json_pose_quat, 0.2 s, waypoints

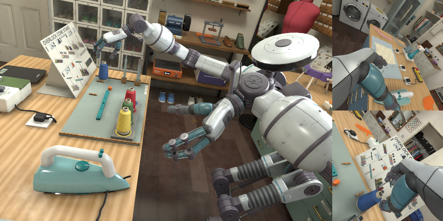R 938 -357 1040, 32 -11 -94, 82 52 22, 60, tips 22 18 153, 34 98 155, 9 98 154. L 603 433 1163, 89 -13 -43, -4 -97 22, 119, tips 21 14 152, 30 -130 154, 6 -130 154. Base. Camera 684 951 1523, -9 -85 -51, -98 0 18
{"right": {"position": [0.938, -0.357, 1.040], "rotation": [0.170, 0.487, 0.856, 0.033], "gripper": 0.060, "thumb": [0.022, 0.018, 0.153], "index": [0.034, 0.098, 0.155], "middle": [0.009, 0.098, 0.154]}, "left": {"position": [0.603, 0.433, 1.163], "rotation": [0.106, 0.844, 0.044, 0.524], "gripper": 0.119, "thumb": [0.021, 0.014, 0.152], "index": [0.030, -0.130, 0.154], "middle": [0.006, -0.130, 0.154]}, "base": [0.000, 0.000, 0.000]}

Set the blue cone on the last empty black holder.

{"right": {"position": [0.938, -0.357, 1.025], "rotation": [0.168, 0.487, 0.857, 0.029], "gripper": 0.061, "index": [0.034, 0.099, 0.155]}, "left": {"position": [0.604, 0.434, 1.162]}}
